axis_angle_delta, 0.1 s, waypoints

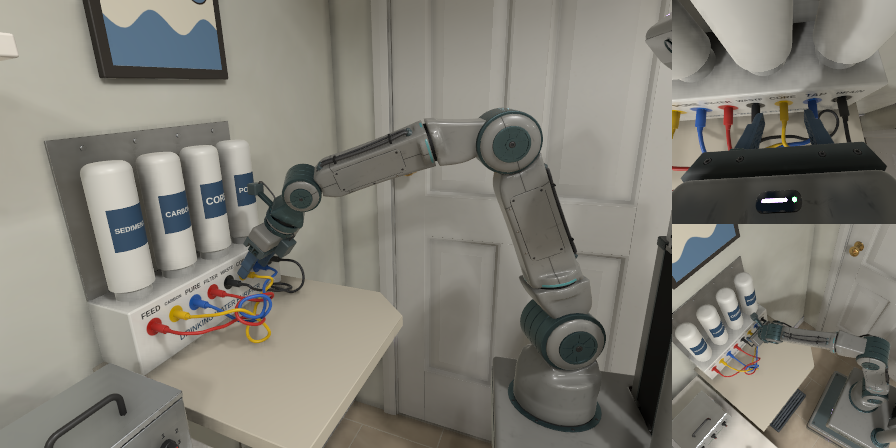R 657 81 98, 62 -9 -78, -15 -99 0, 57. Base. Camera 214 768 424, 33 -90 -29, -94 -33 -6

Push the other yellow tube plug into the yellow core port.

position: -6.7 0.9 7.0; rotation: -0.43 -0.89 -0.12 0.4; gripper: 6.0
base: 0.1 0.0 0.0
